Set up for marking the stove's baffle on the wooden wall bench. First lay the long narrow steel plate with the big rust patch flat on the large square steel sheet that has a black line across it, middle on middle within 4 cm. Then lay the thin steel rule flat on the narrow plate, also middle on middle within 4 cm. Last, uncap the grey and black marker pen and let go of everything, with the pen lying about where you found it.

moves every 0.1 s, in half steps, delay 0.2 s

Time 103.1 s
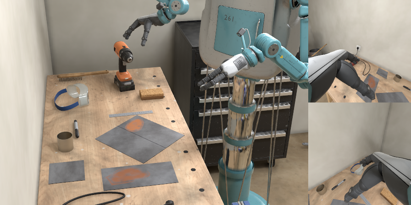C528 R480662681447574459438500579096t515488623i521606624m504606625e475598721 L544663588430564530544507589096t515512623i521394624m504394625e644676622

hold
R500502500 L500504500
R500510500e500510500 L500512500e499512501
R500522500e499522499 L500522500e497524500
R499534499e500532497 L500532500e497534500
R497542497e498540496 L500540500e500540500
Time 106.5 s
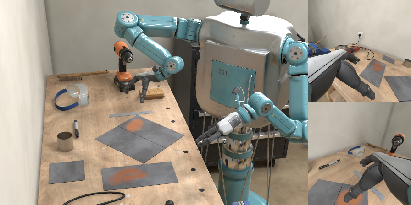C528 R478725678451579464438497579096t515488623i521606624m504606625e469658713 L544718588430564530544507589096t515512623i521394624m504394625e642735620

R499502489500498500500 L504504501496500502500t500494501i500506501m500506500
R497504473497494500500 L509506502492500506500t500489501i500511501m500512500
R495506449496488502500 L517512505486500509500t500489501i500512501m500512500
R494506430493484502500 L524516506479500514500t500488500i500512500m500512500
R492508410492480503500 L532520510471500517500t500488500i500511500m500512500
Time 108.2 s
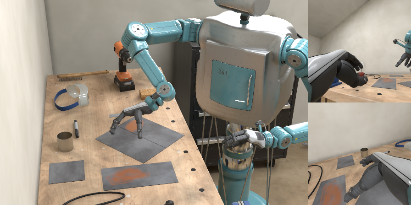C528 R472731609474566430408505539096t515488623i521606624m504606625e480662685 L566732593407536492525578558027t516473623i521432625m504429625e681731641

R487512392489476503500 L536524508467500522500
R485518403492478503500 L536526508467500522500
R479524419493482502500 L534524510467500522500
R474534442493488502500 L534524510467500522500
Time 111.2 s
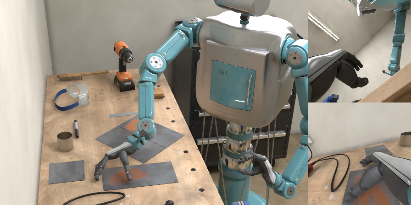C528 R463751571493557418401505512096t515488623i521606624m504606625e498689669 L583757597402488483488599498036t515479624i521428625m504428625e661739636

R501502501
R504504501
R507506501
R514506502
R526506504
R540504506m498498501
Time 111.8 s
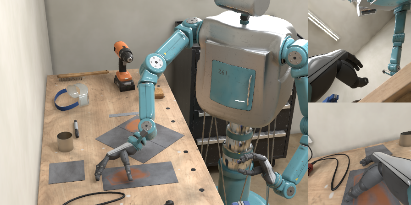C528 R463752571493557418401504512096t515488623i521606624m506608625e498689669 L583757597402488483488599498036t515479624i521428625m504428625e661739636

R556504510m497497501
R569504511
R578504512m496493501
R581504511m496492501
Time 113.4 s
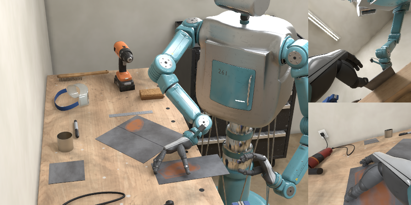C528 R516752581492557418401503512096t515488623i521606624m504606625e507687663 L582757597402488483488599498036t515479624i521428625m504428625e661739636

hold
hold
hold
hold
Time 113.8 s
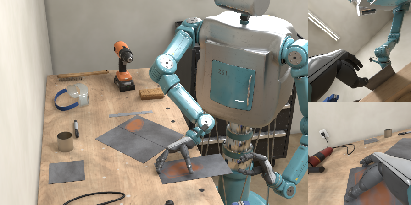C528 R518752581492557418401503512096t515488623i521606624m504605626e508688662 L583757597402488483488599498036t515479624i521428625m504428625e661739637

R503506500m497495501
hold
Rm497496500
Rm497497500
R503504500 L497500500
R501494499m496498500e492500506 L486500504500498500500
R497478500m497498500e483492507 L472500507500494500500
R489458509503504497500m498499500 L448500510500492500500
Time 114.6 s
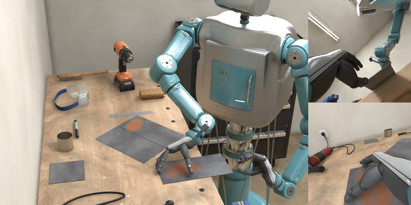C528 R518752581492557418401503512096t515488623i521606624m504604625e508688662 L582757597402488483488599498036t515479624i521428625m504428625e661739637

R481446524503508497500m501501500 L428500511500492500500t500497500i500502500m500503500
R474458549505516494500m503503500 L418500501500494500500t500496500m500502500
R470476575511524491500m503503500 L420500493t501485497i500509498m500505499
R467490594512528489500 L431500489500498500500t500497500i500504500m500504500
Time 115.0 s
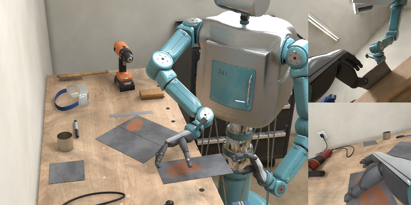C528 R516744583491558419401505514096t515488623i521606624m501603625e503683664 L572757598403487478488599497035t515478624i521428625m504428625e655742638

R466496601512532489500 L446500489t500498500i500504500m500505500
R464500605514534488500m500501500e461486532 L464500492t499502501i500501501
R464500605515534489500e470466524 L481500494t500494499i500503499m500502499
R464500605515532489500e471450523 Lt502480494i499512496m500506497
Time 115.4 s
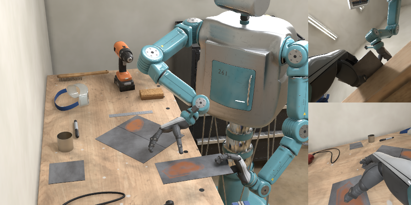C528 R509741602481565427406510533096t515488623i521606624m504606626e494680670 L558757596404487477487599497023t516471624i521434625m504433625e642742636

R464500605515534489500e466464531 Lt500498500i500503500m500504500
R463500607515534489500e467474537 Lt499502502
R464500605515534489500e465472541 L500500500t499511503i501497503m500501502
R463500607515534489500e464482549 Li500501501m500503501
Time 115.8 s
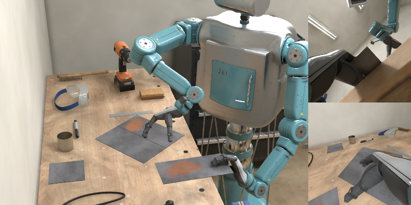C528 R501741624471574439418513555096t515488623i521606624m504606626e487672676 L555757596404487477488599497005t516460621i520442623m504439623e639742635

R462500605515534486500e459490560 Li500504500m500504500
R462500605515534486500 Li500506500m500505500
R463502604515534489500 Li500505500m500505500
R463500604515534489500 Li500505500m500505500
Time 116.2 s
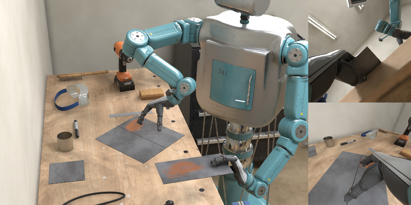C528 R493741647465582455434513574096t515488623i521606624m504606626e478668687 L555757596404487477488599497015t515470624i521440625m504441625e639742635

R462500605515534489500 Li500506500m500505500
R462500605515532489500 Lt501488497i499507497m500503498
R461500603515532489500 Lt503473491i499516492m500508495
R465500595514530488500 Lt505461481i498524485m501512492
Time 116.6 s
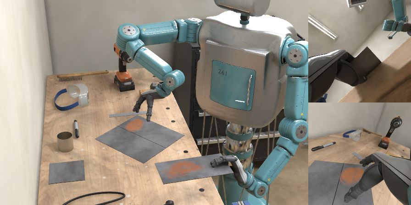C528 R485741669463589472455509589096t515488623i521606624m504606626e471668704 L555757596404487476488599497010t515471624i521446626m504446626e639742635

R469500585512528489500 Li498523486m501512493
R478500563508520494500 Lt504469483i496525486m501513493
R486500539506512497500 Lt504470483
R494500516
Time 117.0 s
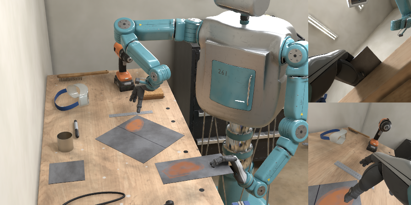C528 R478741690467594488476503597096t515488623i521606624m504606626e467668724 L555757595404487476487599497000t517459621i521449624m506448624e639742635

Li498526485m503513493
hold
hold
hold
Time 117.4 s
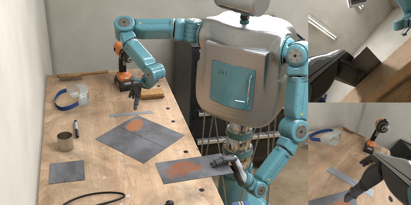C528 R476741696468594492481501598096t515488623i521606624m504606626e467668729 L555757596404487477487599497000t516459621i521449625m502448624e639742635

L499496499
L496486499500500500500
L491470498499500504500
L489456498498500509500
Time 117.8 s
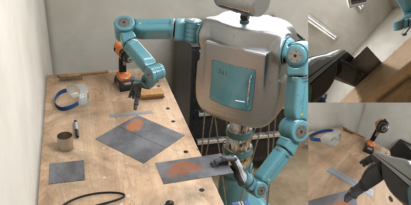C528 R476741696467594492481501598096t515488623i521606624m504606626e467668729 L555757596404487476488599497000t516459622i521449625m506449624e640742635

L483444498499502507500
L477436498499504504500
L467428500499508499500
L462424503498512493500i498523486
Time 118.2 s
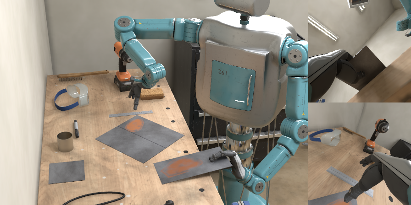C528 R476741695467594492481501598096t515488623i521606624m504606626e467668729 L553749595404484477484599496000t516459622i521450624m506449624e642742636

L455422505499514486500
L451422507499516483500
L449422508499518483500
L447426511501520484500
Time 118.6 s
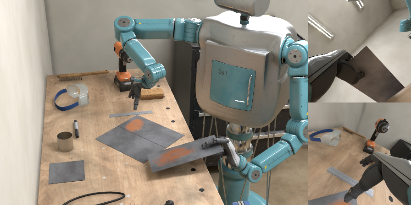C528 R476741695467594492481501598096t515488623i521606624m504606626e467668729 L545735596402491484491600497000t515460622i521451624m506449625e647741633

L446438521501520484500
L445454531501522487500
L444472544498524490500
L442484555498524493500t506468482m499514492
